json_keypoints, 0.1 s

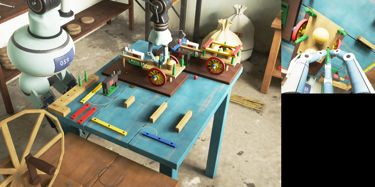R 561 30 132, 1 0 -100, 0 -100 0, 8, tips 0 -12 146, 10 6 146, -11 6 146. Base. Camera 1123 -1082 849, -41 70 -58, 86 51 -1
{"arm": {"points": [559.8, 29.3, 251.8, 561.1, 43.9, 131.9, 561.1, 15.6, 131.8], "thumb": [0.0, -12.3, 146.2], "index": [10.4, 6.0, 146.2], "middle": [-10.6, 5.7, 146.2]}, "base": [0.0, 0.0, 0.000]}

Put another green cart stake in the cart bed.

{"arm": {"points": [558.8, 29.6, 243.8, 561.3, 39.7, 123.8, 561.3, 19.7, 123.8], "thumb": [0.0, -8.9, 144.3], "index": [5.9, 4.0, 144.2], "middle": [-6.3, 2.9, 143.7]}}
